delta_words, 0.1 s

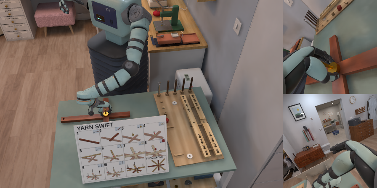R -321 590 1160, 75 41 -52, -56 -4 -83, 81, tips 13 -10 103, 18 89 104, 3 90 105. L -215 1152 965, 0 100 0, -87 0 -50, 24, tips 13 -21 104, 20 -59 106, 5 -58 105. Base. Camera 1185, 0 72 70, 100 1 0

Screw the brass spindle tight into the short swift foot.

R right 0 L left 1 up 1 tipaway 0 open 3t500502500i500498500m500499500 B500500500
